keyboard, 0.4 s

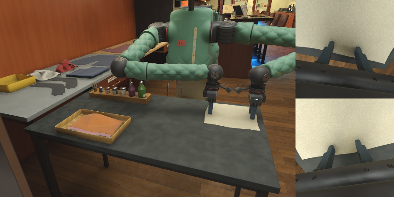R 320 509 958, 0 100 0, -35 0 -94, 51. L 508 508 887, 0 100 0, 35 0 94, 51. Base. Camera 525, -2 41 91, 100 5 0

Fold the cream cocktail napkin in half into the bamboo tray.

R> a1 f1 L> a2
